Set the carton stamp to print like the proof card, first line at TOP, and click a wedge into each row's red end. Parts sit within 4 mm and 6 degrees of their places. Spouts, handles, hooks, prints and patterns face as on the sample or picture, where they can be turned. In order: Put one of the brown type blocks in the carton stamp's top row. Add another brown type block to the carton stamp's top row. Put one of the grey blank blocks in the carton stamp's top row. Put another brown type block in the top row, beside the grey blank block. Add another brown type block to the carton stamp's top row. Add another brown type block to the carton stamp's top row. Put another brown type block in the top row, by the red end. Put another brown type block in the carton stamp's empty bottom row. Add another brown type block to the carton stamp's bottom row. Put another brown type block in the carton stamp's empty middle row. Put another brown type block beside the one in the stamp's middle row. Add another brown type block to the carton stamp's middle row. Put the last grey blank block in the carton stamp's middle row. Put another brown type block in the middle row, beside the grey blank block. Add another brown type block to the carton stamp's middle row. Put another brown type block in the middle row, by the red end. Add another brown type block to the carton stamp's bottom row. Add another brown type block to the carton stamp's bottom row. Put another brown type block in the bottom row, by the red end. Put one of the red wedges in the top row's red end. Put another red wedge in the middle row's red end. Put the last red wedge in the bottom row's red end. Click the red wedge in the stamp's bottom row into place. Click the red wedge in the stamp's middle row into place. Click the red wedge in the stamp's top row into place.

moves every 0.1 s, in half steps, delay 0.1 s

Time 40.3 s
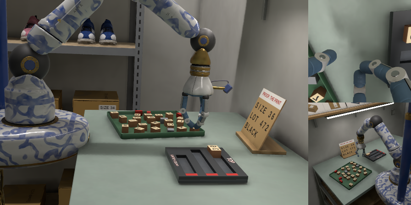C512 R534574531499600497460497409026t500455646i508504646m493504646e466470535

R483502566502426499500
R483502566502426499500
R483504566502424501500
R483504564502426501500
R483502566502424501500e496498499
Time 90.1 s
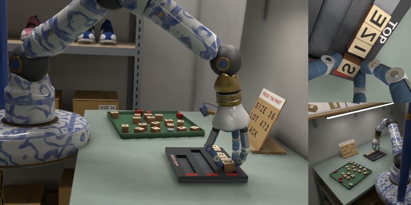C512 R553581473518598506597481512019t500464645i507504647m493504646e473483490

R502508501499498510500
R505512505498498516500
R506512510496500522500
R503508511498500516500
R500504508
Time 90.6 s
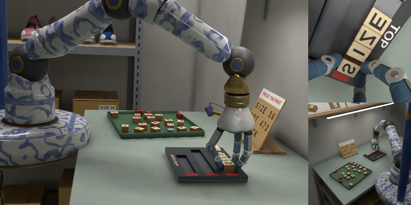C512 R554583474505600504599494513019t500464645i507504647m493504646e478489492

R500502506499500502500
R503502505499500504500
R503502503
hold
hold
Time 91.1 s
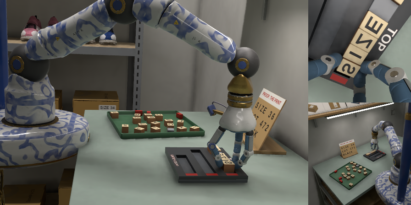C512 R554583475502600504599497513019t500464645i507504647m493504646e480491494

Rt500491500i499500500m501500501
Rt500486500
Rt500482500m501500502
Rt500492500m501500500
Rt500502501i500500499
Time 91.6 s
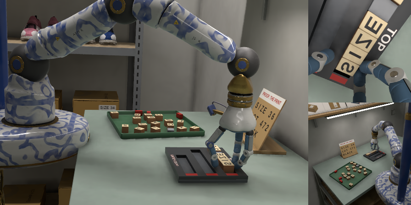C512 R554583475502600504599497513030t500448645i507504647m493504648e480491494

Rt500507501
Rm500500499
hold
Ri499500500
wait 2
R502502501
R504498501500502500500
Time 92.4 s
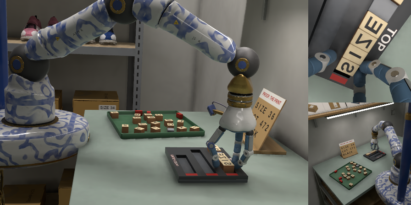C512 R554583475502600504599497513025t500455646i507504646m492504647e480491494

R502482507500506500500
R497466520500510500500
R484462552500522500500
R474464584499536502500
R468478607498546501500e470442560
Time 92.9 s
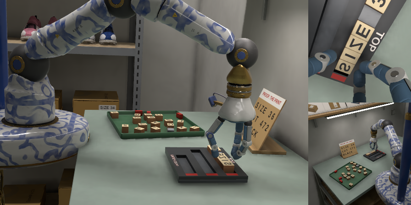C512 R552576483503600504600497499025t500455646i507504646m492504647e476483501

R465494617498548501500
R462502620499550504500
R462502622499550504500
R464504623499550504500
R464504621499550502500
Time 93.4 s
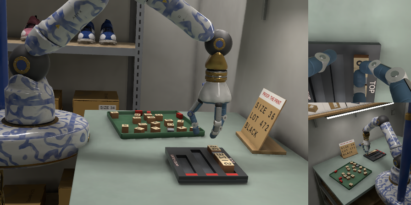C512 R543574512503600501591498459025t500455646i507504646m492504647e471473516

R464504621499550502500
R464504621501550502500
R466510613501544502500
R470514600499538502500
R479518573499524502500
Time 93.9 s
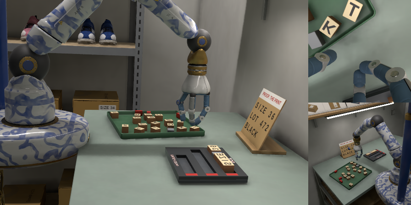C512 R533575548501600500561499421025t500455646i507504646m492504647e465470537

R488522545501510502500
R495516519
hold
R498502499
hold
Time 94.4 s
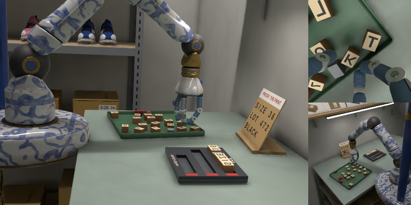C512 R530579556499600500555500416025t500455646i507504646m492504647e465472540

R500504500
R501512498
R501520498
R500524500500502500500
R500522500
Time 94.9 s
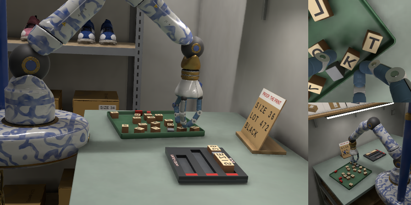C512 R530581556499600500555500416025t500455646i507504646m492504647e466472540

R500514500
R499506502
R497502505
R494502509
R493502511
